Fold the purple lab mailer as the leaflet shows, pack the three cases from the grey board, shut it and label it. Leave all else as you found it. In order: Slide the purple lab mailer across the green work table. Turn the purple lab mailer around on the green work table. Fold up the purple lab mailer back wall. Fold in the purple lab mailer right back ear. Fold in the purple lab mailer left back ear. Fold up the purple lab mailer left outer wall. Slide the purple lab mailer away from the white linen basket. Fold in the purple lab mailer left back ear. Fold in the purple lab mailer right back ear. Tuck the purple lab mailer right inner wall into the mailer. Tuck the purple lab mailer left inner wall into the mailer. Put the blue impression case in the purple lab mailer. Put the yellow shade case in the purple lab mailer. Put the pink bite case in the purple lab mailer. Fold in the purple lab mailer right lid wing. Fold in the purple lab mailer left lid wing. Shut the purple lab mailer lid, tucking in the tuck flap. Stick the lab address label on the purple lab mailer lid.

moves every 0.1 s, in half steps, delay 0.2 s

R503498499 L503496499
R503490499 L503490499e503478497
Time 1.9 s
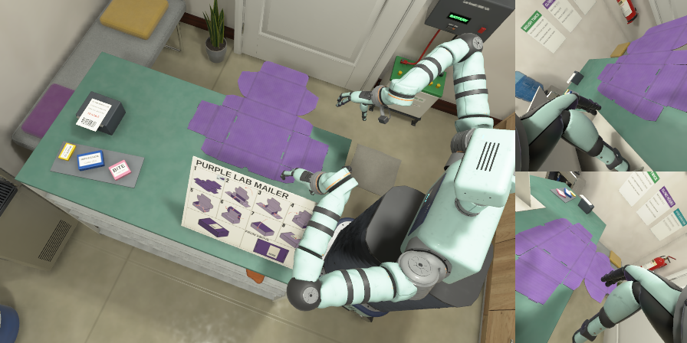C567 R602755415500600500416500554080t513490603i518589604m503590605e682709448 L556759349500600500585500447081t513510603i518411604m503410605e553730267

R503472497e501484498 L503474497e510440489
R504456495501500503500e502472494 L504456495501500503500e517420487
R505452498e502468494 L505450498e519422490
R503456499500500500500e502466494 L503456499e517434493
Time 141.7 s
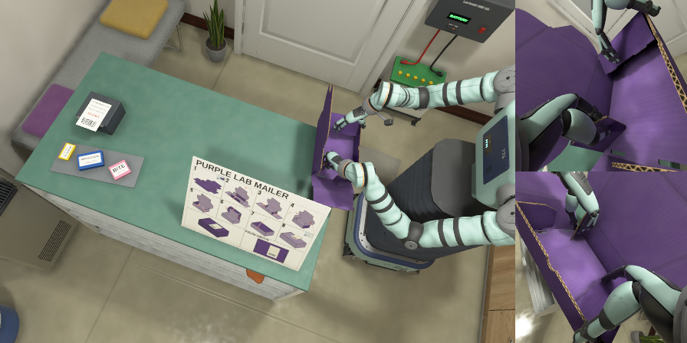C567 R612788418518598499402518493080t512492604i518588604m512598602e680781451 L588793380482598505551513415000t512464603i518456605m504454605e655785318

R500536517503506480500m487479507
Rm486476507
Rm485474507
Rm484472507
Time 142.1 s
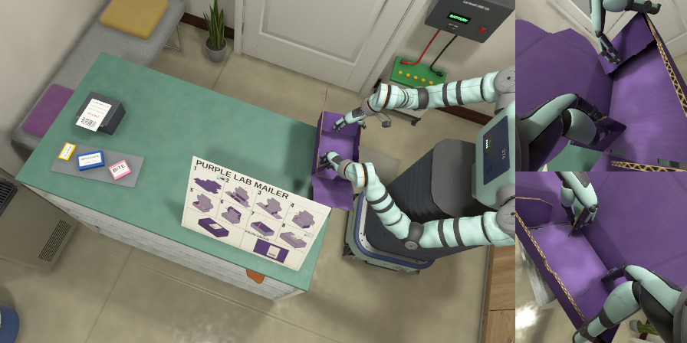C567 R613788418521598501402521496080t512490603i517589604m514599601e679780450 L588793381482598505551513415000t512464603i518456605m504454605e655785318

Rm484470506
R500536517m484468506
Rm485466505
Rm485464505
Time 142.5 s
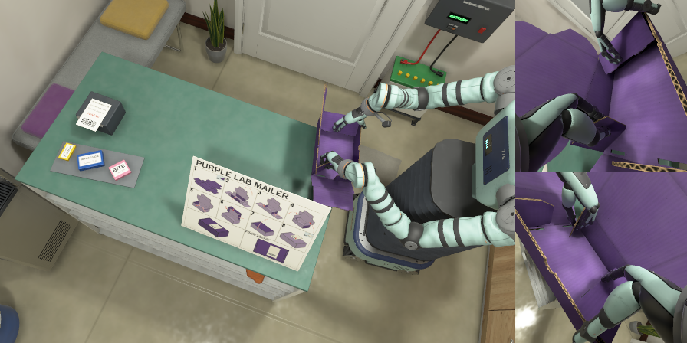C567 R612788417521598501402521495080t512490603i517589604m512599602e679780450 L588793381482598505551513415000t512464603i518456605m504454605e655785318

Rm486463504
Rm486462504
Rm494480499
Rm496492499
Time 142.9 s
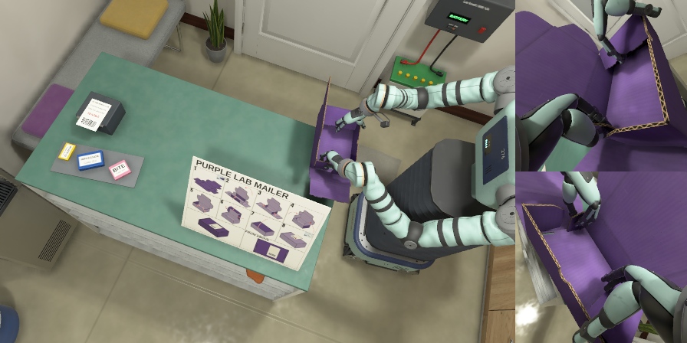C567 R613792420525597501403525496077t512490603i518589604m498569607e680781450 L588793382483598505551513415000t506463602i518461604m505449607e655786318

Rm496498500
Rm496503500 L497512490
Rm497507500
Rm497509499
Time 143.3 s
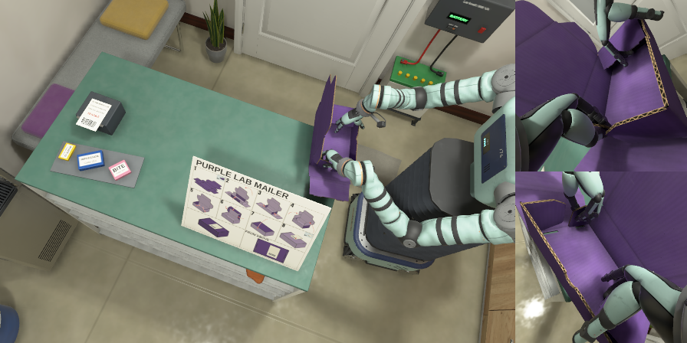C567 R613792420528596501404528497076t512490603i518589604m496567607e679780450 L588793383483598505551513415000t506463602i518461604m505449607e655786318

R501502504500504500500m498511499
R501502503m499512499
Rm499513498
Rm500512497
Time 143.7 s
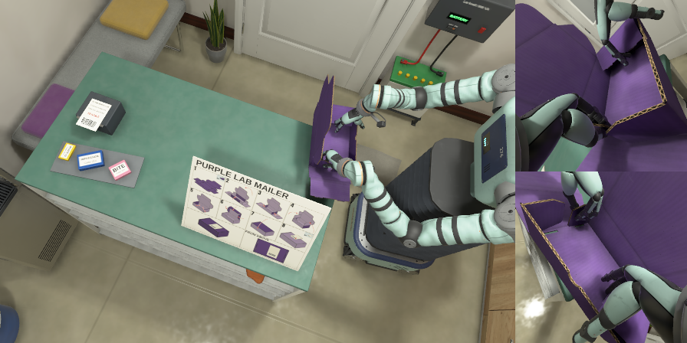C567 R613792420528596501404528498080t512490603i518589604m496581607e679780450 L588793382483598505551513415000t506463602i518461604m505449607e655786318

Rm501510497
Rm501507498
Rm502505499
hold
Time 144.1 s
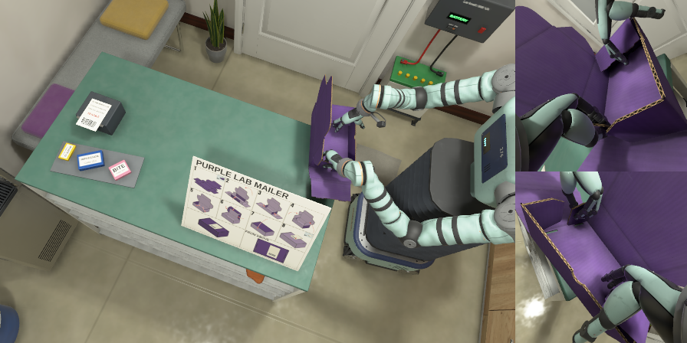C567 R613792420528596501404528498080t512490603i518589604m498591604e679781450 L588793382483598505551513415000t506463602i518461604m505450607e655786318

Rm502501500
Rm503499500
Rm503498501
Rm504497501
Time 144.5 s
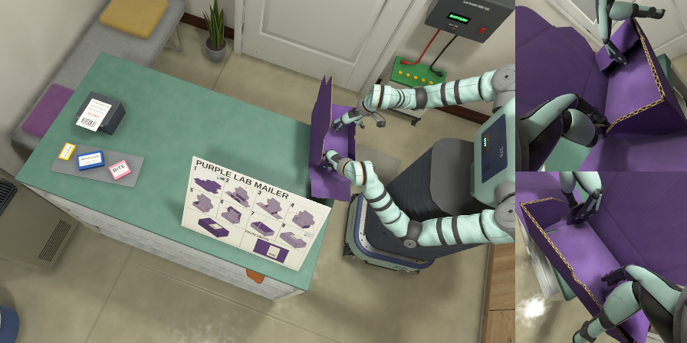C567 R613792420528596501404528499080t512490603i518589604m502593604e679781450 L588793382483598505551513415000t506463602i518461604m505450607e655786318

hold
Rm501498501
hold
Rm499499500
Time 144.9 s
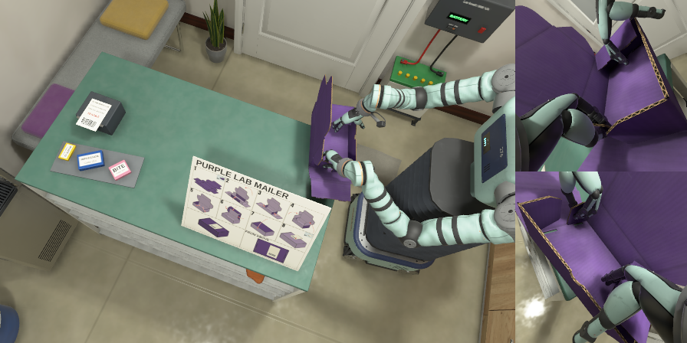C567 R613793420528596501404528499080t512489603i518589604m505591605e679781450 L588793382483598505551513415000t506463602i518461604m505450607e655786318

Rm499499500
hold
hold
Rm499499500 Lt511472484
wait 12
Rm500500501
hold
hold
hold
Rm499500500
hold
hold
hold
Rm500499499
hold
hold
hold
hold
hold
hold
hold
hold
hold
Rm499501501
hold
hold
hold
hold
hold
Rm500499500
hold
hold
hold
Rm500499499
hold
Lm500516493
Rm499500500
hold
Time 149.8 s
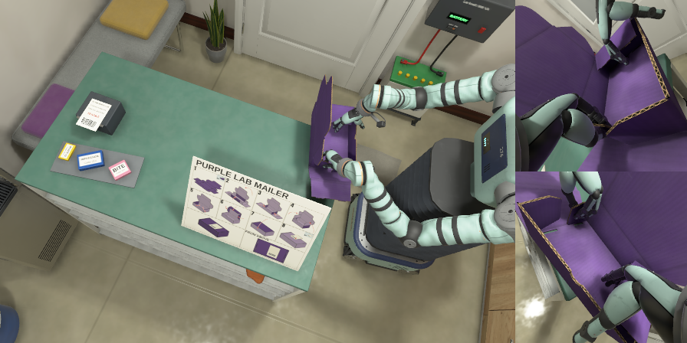C567 R613793420528596501404528499080t512490603i518589604m504589605e679781450 L588793382483598505551513415000t506463602i518461604m505450606e655786318

Lt510472483i498519488m497513494
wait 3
Rm500501501
hold
hold
R501498498485500501500
R501498498471500502500 Lt512472484
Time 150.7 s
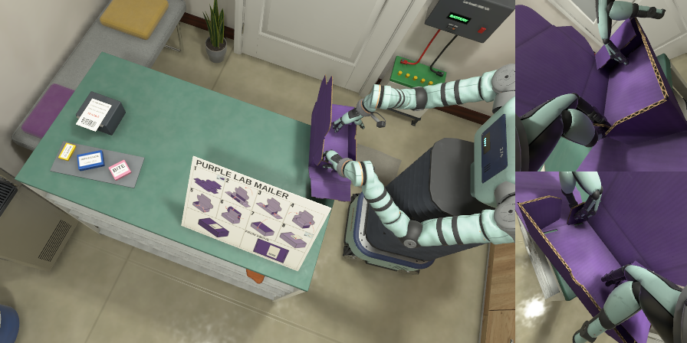C567 R613793420528596501404528499080t512490603i518589604m504591606e679781450 L588794382483598505551513415000t505462601i517460604m507451606e656786318

R500498500466500505500
R500500500464500504500m499499500
R500498500464500504500
R500498500467502503500
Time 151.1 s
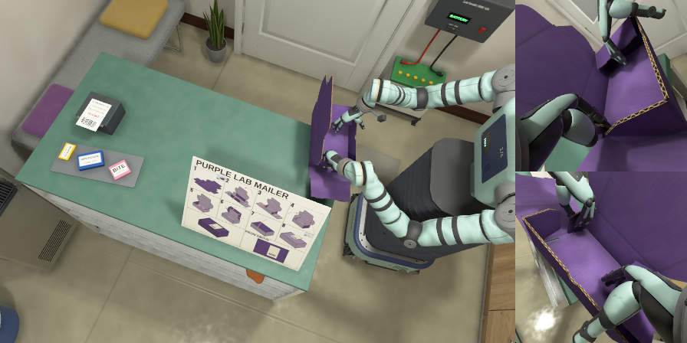C567 R613792419526594477404525491080t512490603i517589604m504590606e683784451 L588794382483598505551513415000t505462602i517460604m507451607e656786318

R500498500467502503500m500499499
R500498500464500504500
R500498500467500503500e521510514
R500496500470500502500 Lt513472483m497514493
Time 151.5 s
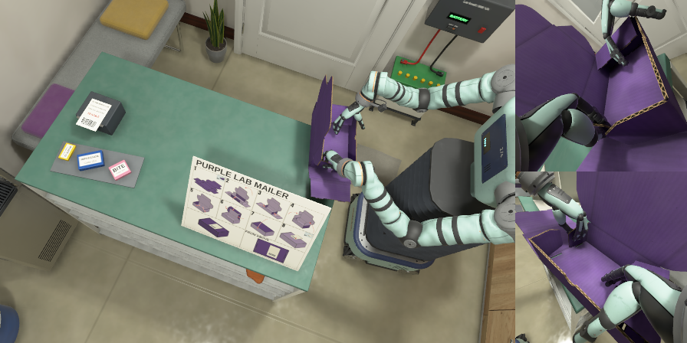C567 R613792419524585453403519485080t512490603i517589604m504589605e688787452 L588794382483598505551513415000t505462602i517460604m507451607e656786318

R501490504
R500484506494502500500
R499480508
R501480509m498500501 Lt517472484i499516490
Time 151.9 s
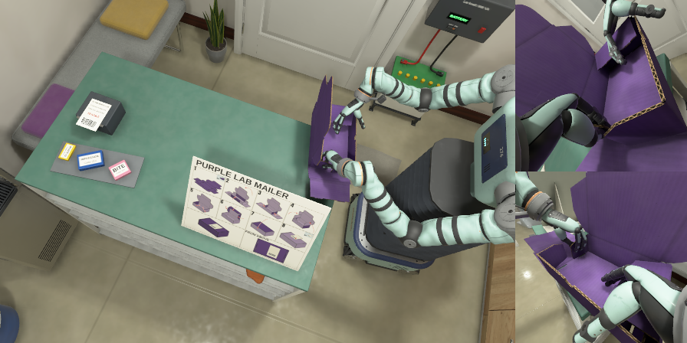C567 R613790419523578442403516483080t512490603i517589604m504589605e690787454 L588794382483598505551513415000t502462601i517463603m501450607e656786318

R502482511
R502482511m498501501
R502482511
R502484513m499500500
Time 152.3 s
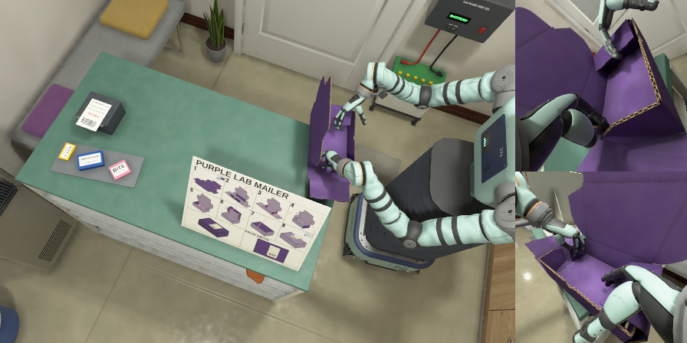C567 R613786422523578441403516483080t512490603i517589604m503590606e689786457 L588794382483598505551513415000t501462601i517463603m501450607e656786318

R500486517
R500488517504500499500 Lt518472483m503517492
R499490515513500498500
R498492510520500497500m498499500
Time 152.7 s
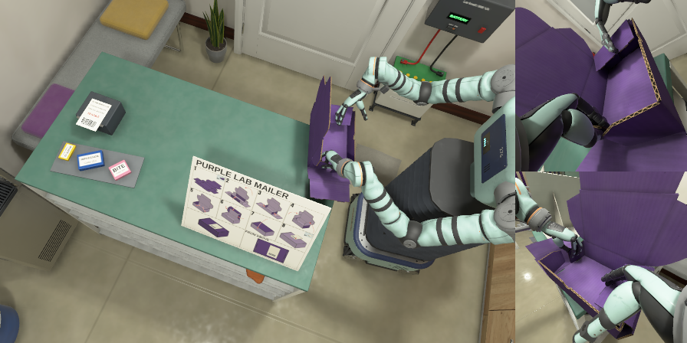C567 R613783425523578442403516483080t512490603i517589604m504590606e688784460 L588794382483598505551513415000t501462601i517463603m500450607e656786318

R498496506
R499498502504502499500
hold
Lt519471483
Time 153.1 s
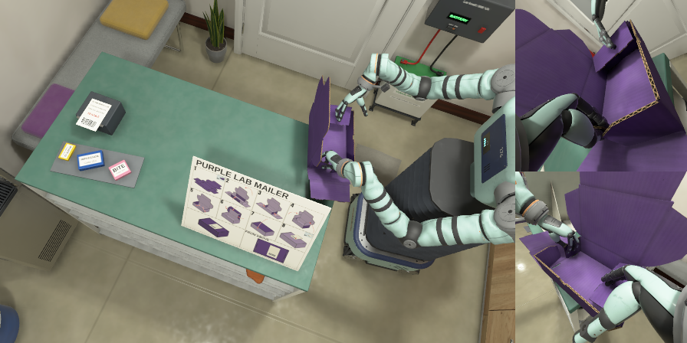C567 R613782427523583450403518485080t512490603i517589604m504590605e686781463 L588794382483598505551513415000t501463601i517463602m500450607e656786318

hold
Rm497499499
hold
hold
hold
Rm498499501
Lt520471482m504517491
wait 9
Lt521470482i499515491m504518491
hold
hold
hold
hold
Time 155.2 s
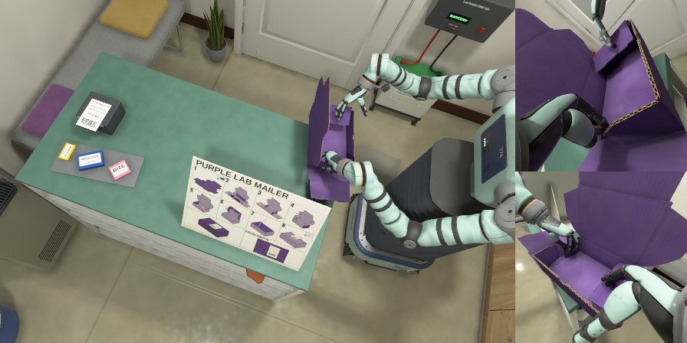C567 R613782427523583450403518485080t512490603i517589604m503589605e687781463 L587794382483598505551513415000t502463601i517463603m501450607e656786318

hold
hold
hold
Rm498500501
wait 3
Lt521470482i499516490m503519490
Rm498500500
hold
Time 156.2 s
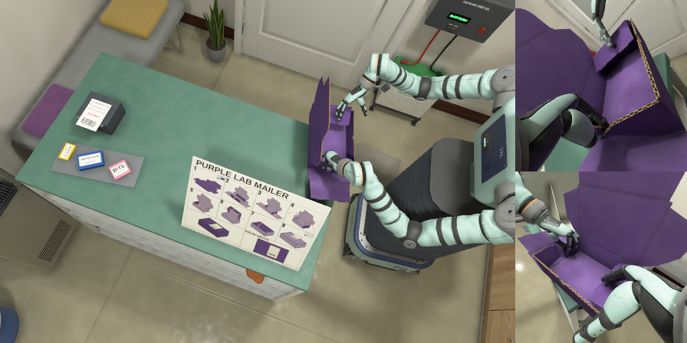C567 R613782427523583450403518485080t512490603i517589604m503590606e687781463 L587794382483598505551513415000t502463601i517463603m501450607e655786318

Li499517489m500516491
Rm499500499
Lm499514493
R500500500501498498500
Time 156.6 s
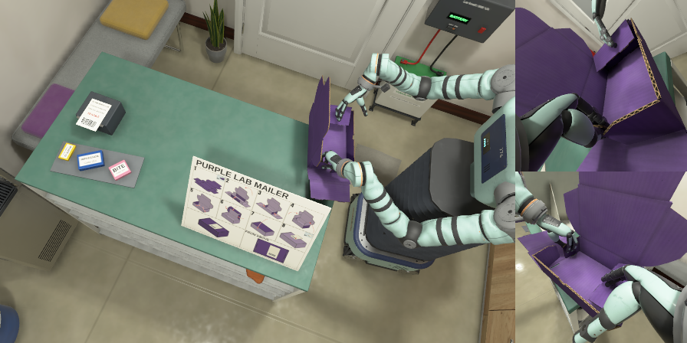C567 R613782427523583450403518485080t512490603i517589604m503589606e687781463 L587794381483598505552513415000t503462601i517462603m506453606e655786318

R497500503507490505500 L498508499496508501500t521471482m497512494
R492502505512482513500m499500500e491500488 L494508500491518501500
R488504509514476516500 L492508499491524501500
R488506509515474518500m499501500 L492510497492528499500t522470481m499514493
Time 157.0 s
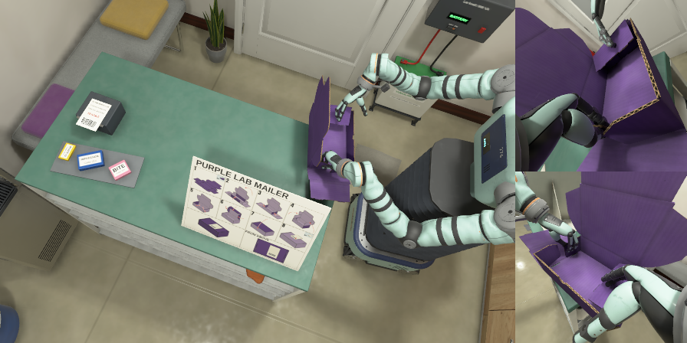C567 R613782428523586454403515481080t512490603i517589604m503589605e686781462 L587794382483598503548512413000t503462601i517462603m506453606e654784318

R490506509515476518500 L494510498492530499500
R495504509513476517500 L497510497492534499500
R499504508512474519500m499501500 L497510497494536500500i499521487m499512493
R501504509512474519500 L498510499493536502500
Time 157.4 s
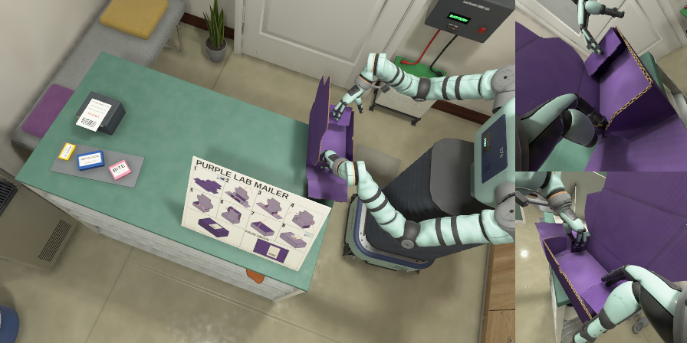C567 R610784430518593467407505463080t512490603i517589604m503589605e685781461 L586794382483599502529507405000t505463602i517460604m506453606e649780317

R503504510512476519500 L498510499491536501500
R503504510512476519500e507508492 L500510500492536499500i499523486m498510495
R498504510512476519500 L500510500496524501500
R492504510510476520500t500501501i500499501m500498501 L501508498498510499500
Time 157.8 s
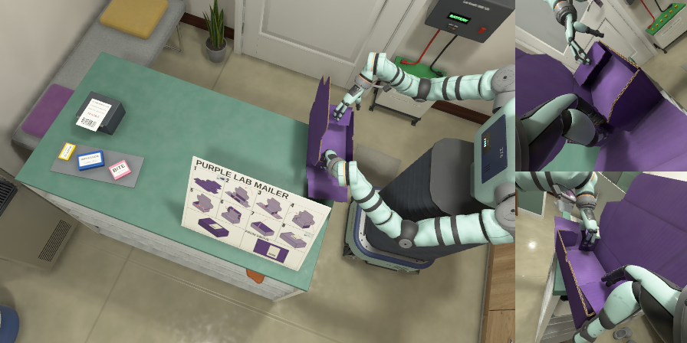C567 R610785433508597478416495445080t512490603i517589604m503591605e686782460 L586794381483598502503502400000t508465603i517458605m507455605e645776317

R490504509510478520500t501500500i500499500m500499501 Li499524485m498508496
R488502509508482520500t500502501i500497501m501496501
R485502505505488515500
R483500500501496509500t500503501m500497500 Lt514468479
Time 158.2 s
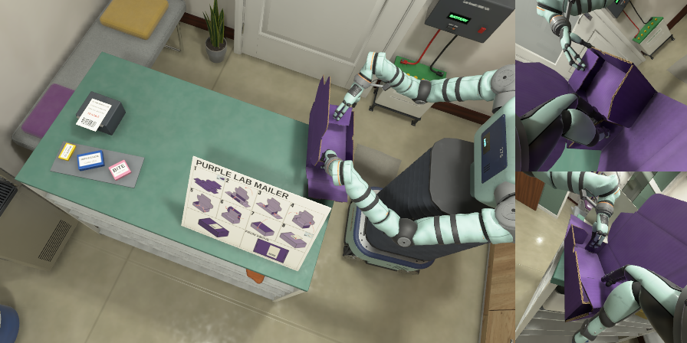C567 R608787435496599486429487431080t513490603i517587605m503590605e687783459 L586794381483599502496502400000t510465603i517457605m504455605e644775317

R484500498500500506500m499500500
R484500498498500506500t500510502i500495501m500497500
R484500496499500504500t500521503i500488502m500494500
R487500495499498504500t501529502i500483502m500490500 Lt513467479m501507496
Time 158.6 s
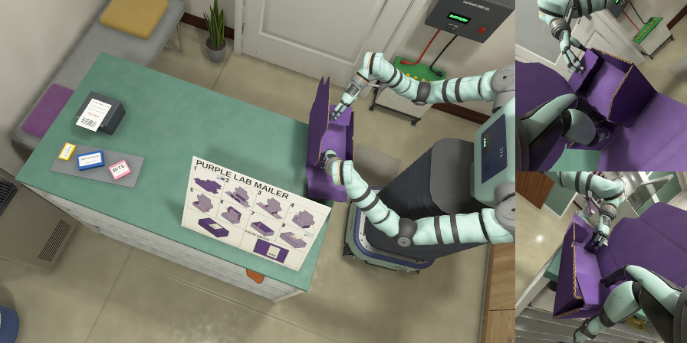C567 R604787435489598487433483428080t513493604i517585606m503587606e685783457 L586794381483599502496502400000t510466603i517457605m503455605e644775317

R490500492499496504500t501529499i500483500m500490500
R493500491497496503500t502529496i499483499m500490500
R491498488497496503500t503526496 Lt512467480m501506497
R490498488497496503500t504524493i500488497m500493500
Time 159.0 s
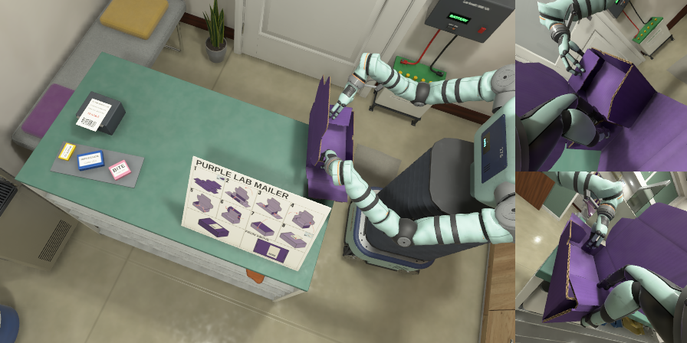C567 R601788434486598485435480427046t511513607i518567608m504577606e684782456 L586794381483599502496502400000t510466603i517457605m503455605e644775317

R491498488t506524490i500485494m500489498 Lt510467480i499526484m500504499
R495498490499498502500t506525491i500483495m500483498
R497498490t506523494i499484496m500481498
Rt506519497i499490499m500485499
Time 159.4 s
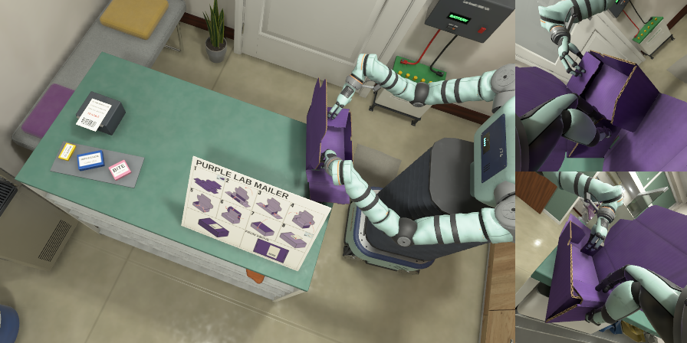C567 R599788433485597483437477426038t510516605i518561606m504571605e683782455 L586794382483599502496501400000t511466604i517456605m504456605e644775317

Rt506517497i499494499 Lt508467480
Rt506516498i500497500m500488498
Rt505514499m500491499
R497502497504498495500t502506500i500499500m500496500
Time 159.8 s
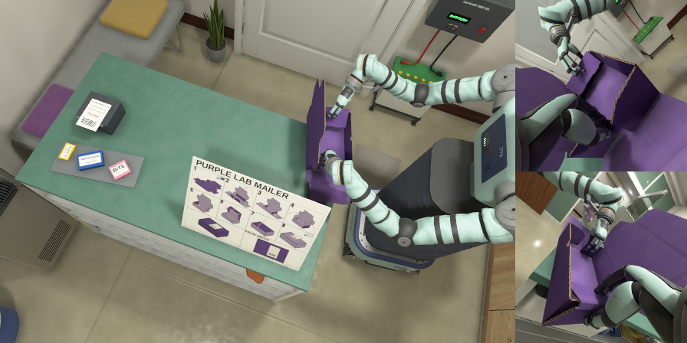C567 R599787432484597482438476425037t510512605i518556605m504567606e683782455 L586794381483599502496502400000t511466603i517456605m504456605e644775317

R493506495506496494500t500501500i500501500m500501500 Lt507467480m500502499
R489508496506496494500t499501500
R488510498507496492500t499501500i500502500m500503500
R488510498507494492500t500501500i500502500m500502500
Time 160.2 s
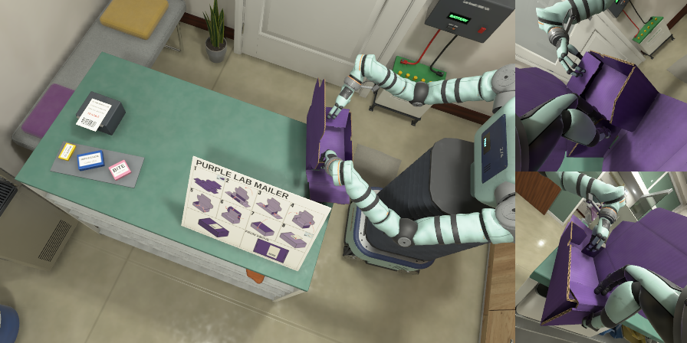C567 R598788432487598484440480423041t510508606i518557606m504567606e681780455 L586794381483598502496502400000t510466603i517456605m503456605e644775317

R490510498508494495500t503494499i500498500m500498499
R489510500508494495500t504501500i499493499m500495499 Lt506468480i499527483
R489510500507494492500t503502500
R490512503507496492500
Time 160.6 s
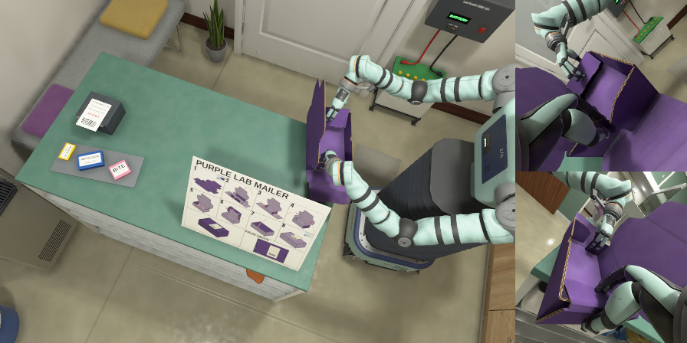C567 R596789431492599489444486419046t511504605i518558606m504568605e677776455 L586794381483599502496502400000t510466603i517456605m503456605e644775317

R492514505508490495500e484486492
R499500502500500500500 L499500502500500500500
R500500500500508500500 Lt506467480m501502499
hold
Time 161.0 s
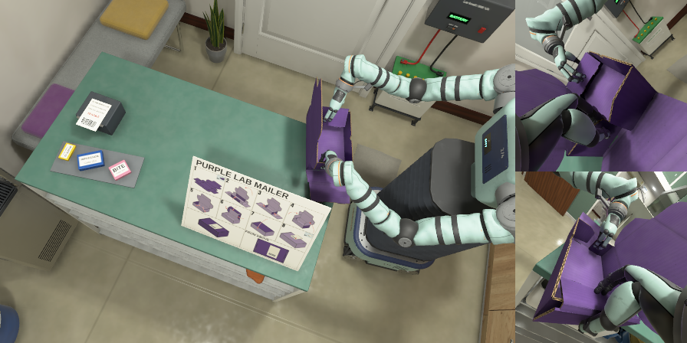C567 R595789431494599490446489416045t511503605i518556605m504566605e674774454 L586794381483598502497502400000t509466603i517456605m503456605e644775317

L502500501
Lt505468480m500501500
hold
R500502500503500499500t504506501
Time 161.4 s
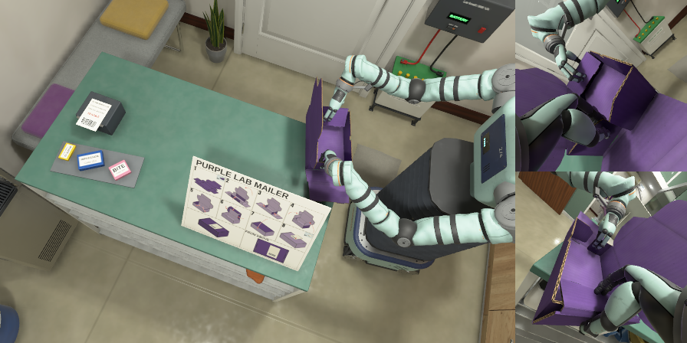C567 R594789431494599491445489417046t510502605i518556605m504565605e675775454 L585794381483598502497502400000t509466603i517456605m504455606e644775317

R500502500503498497500 L502504501t505467480m500502499
R499502502503496497500 L502508501
hold
R499504504504498499500t502506500
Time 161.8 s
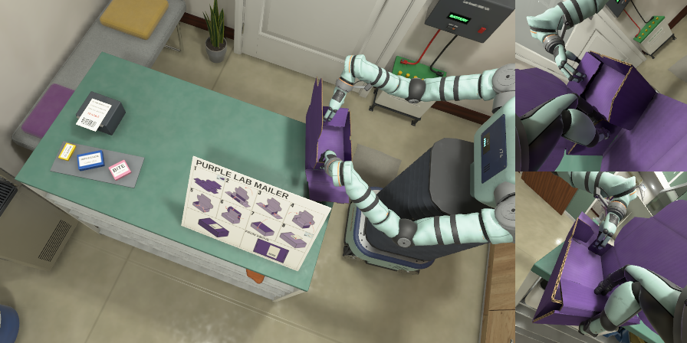C567 R594789431495600492447490416046t512502605i518556605m504565605e674773454 L585794381483598503497502400000t508466603i517456605m504455606e645775317

R498504506505496498500t501506500 Lt504468481
R500504506503494497500i500496499
R500504506
R499504508503496499500
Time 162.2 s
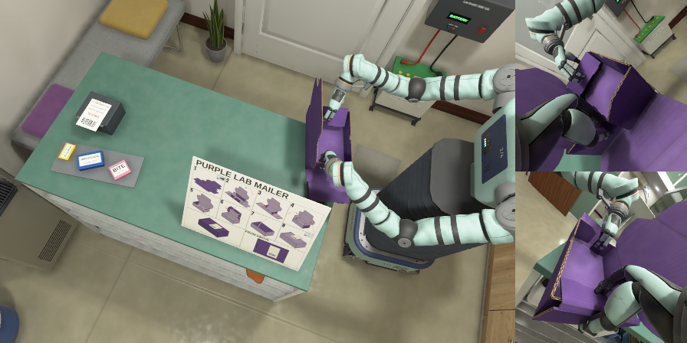C567 R594789431496600493451492413045t513503605i518557606m504565605e673772454 L585794381483598503497502400000t507466603i517457605m504455606e645775317

hold
hold
hold
R501506503
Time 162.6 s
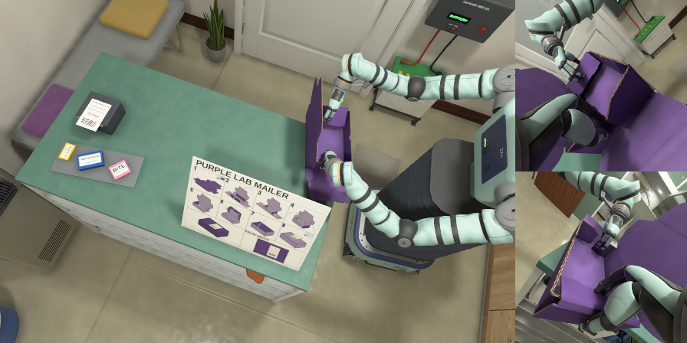C567 R594789432496600493452492412044t513503605i518556605m504565605e672771455 L585794381483598503497502400000t507465603i517457605m504455606e645775317

R500508500
R501510498
hold
R500512500 L501506503
R499516502 Lt504468480
R501518503
R501520504
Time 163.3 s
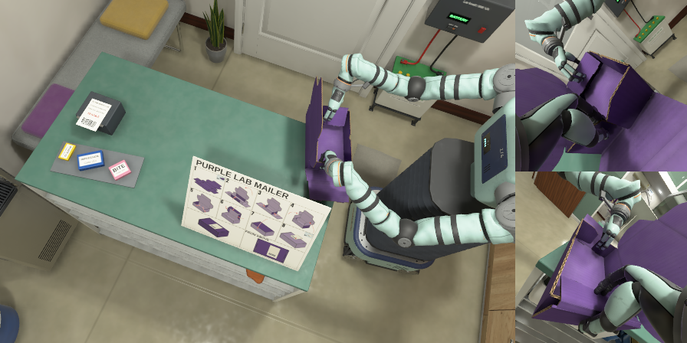C567 R594789431496600493452492412045t512502604i518555605m504564605e672771454 L586794381483598503497502400000t507466603i517457605m504455606e645775317

R501522504
R500522506
R500522506
Li498527482
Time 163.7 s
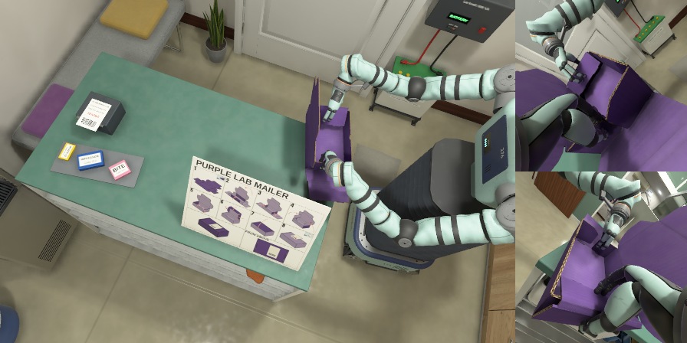C567 R594790431495600493453491412045t512502604i518556605m504565605e672772454 L586794381483598503497502400000t506465603i517457605m504455606e645775317

hold
hold
R503512510498510493500i499498500m499500500
R504502512491518490500i499505500m499503500
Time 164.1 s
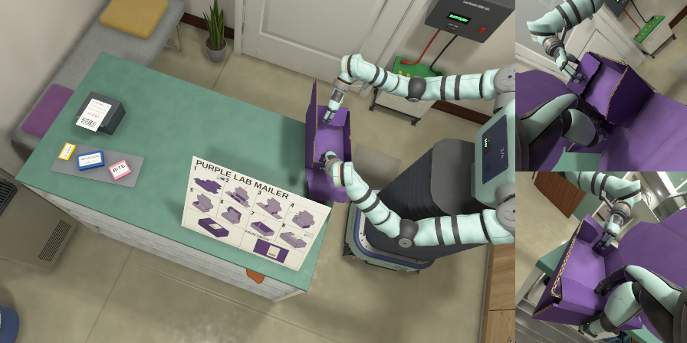C567 R594790431495600492453491412045t512502604i518556605m504565605e672772454 L586794381483598503497502400000t506466603i517458605m504455606e645775317

R506494513486520491500t502504500i499513500m499506500
R507486511488520491500t503504500i499513500m499504500
R508484507490520492500t503500500i500515500m499506500
R508486503493518495500t502501500i500507500m500504500
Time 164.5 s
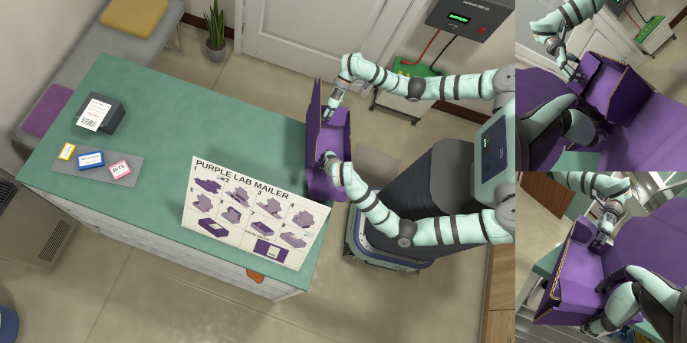C567 R594789433500599485442487419050t511504604i518564605m504571605e674773456 L585794381483598503497502400000t506465603i518458605m504455606e645775317

R507490498499518497500t501497500i500506500m500507500
R505494498501518498500t501498500m500504500
R504498499501518498500t501496500i500504500m500505500
R503498497501516498500t501496500m500504500
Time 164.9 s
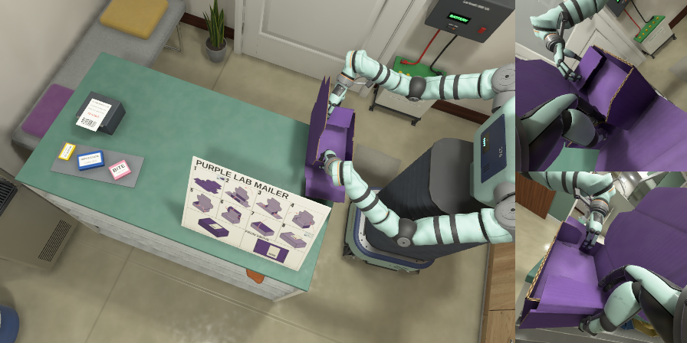C567 R595787434500598481431487429061t513503604i518575606m503577605e677776457 L585794381483598503497502400000t505465602i518458604m504454606e645775317

R502498494503510499500
R503500492m500501500
R501502492501498498500
R501502492501498498500t500505501i500499500
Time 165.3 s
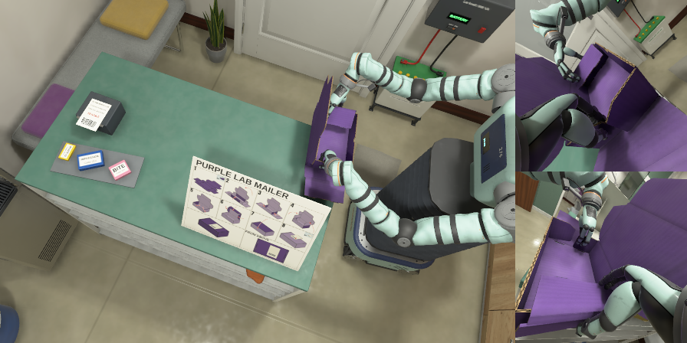C567 R596787433499598482424488436069t513498604i518578606m503582605e678777456 L585794381483598503497502400000t505465602i518458604m504454606e645775317

R501500492t500511501i500495500m500497500
R500500494501500498500t501517501i500492500m500495500
Rt502518501i500492500m500495500
Rt502514501i500497500m500497500
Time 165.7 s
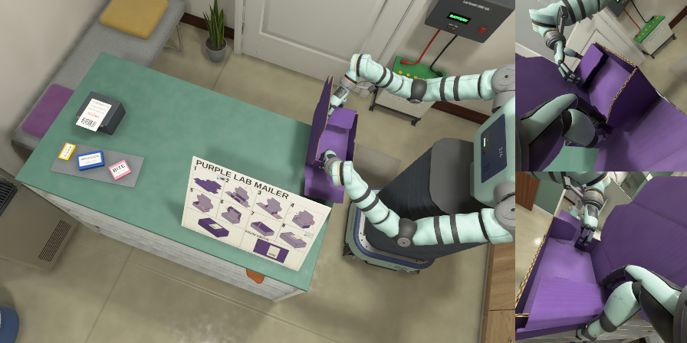C567 R596788432501599483425489435068t511497604i518575606m503581605e677777456 L585794381483598503497502400000t505465602i518458604m504454606e645775317

Rt502510501i500502500m500498500
Rt502507501i500504500m500499500
Rt502504501i500505500m500500501 L503506499
Rt502504501i500504500m500501500 L503510499
